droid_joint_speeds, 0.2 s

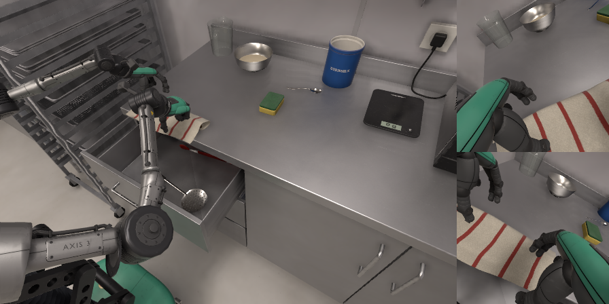R joints 48 27 -47 92 31 -70 48, 589 -73 315, 4 22 -97, 100 0 4, 68, tips 15 5 124, 24 89 125, 6 89 125, -10 40 66, -21 39 60. L joints 63 19 -54 66 40 -63 42, 666 70 322, 0 -21 -98, -100 -1 0, 67, tips 15 -6 124, 23 -88 126, 6 -88 125, -10 -40 66, -21 -39 60. Torso joints 332. Base. Camera 166 -614 885, 52 40 -75, 54 -84 -7

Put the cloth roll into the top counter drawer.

[0.58, -0.55, 0.01, -1.37, 0.32, 0.27, -0.65, 0.29, 0.000, 0.000, 0.000, 0.000, 0.000, 0.000, 0.000, 0.000, 0.000, 0.000, 0.000, 0.000, 0.000, 0.000, 0.000, 0.01, -0.02, 0.01, -0.06, 0.02, 0.00, -0.01, 0.30, 0.000, 0.000, 0.000, 0.000, 0.000, 0.000, 0.000, 0.000, 0.000, 0.000, 0.000, 0.000, 0.000, 0.000, 0.000, -0.001, 0.000, 0.000, 0.00]
